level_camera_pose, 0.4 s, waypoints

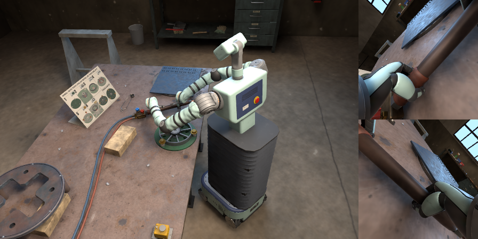R -94 1349 1630, 0 100 0, -20 0 98, 0, tips 13 38 100, 17 44 104, 4 36 99. L -278 1351 1589, 1 100 -1, 21 -1 -98, 8, tips 11 -30 102, 18 -52 104, 5 -49 103. Base. Camera 1361, -4 67 74, 100 7 0
R477837658500600500480500598000t500500500i500500500m500500500 L430838647501600499521499402008t500500500i500500500m500500500 B500500500

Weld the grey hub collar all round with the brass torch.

R476835657500600500479500598000t501516492i499485493m501498499 L431835648500600500521500402000t504479491i499514495m500506497
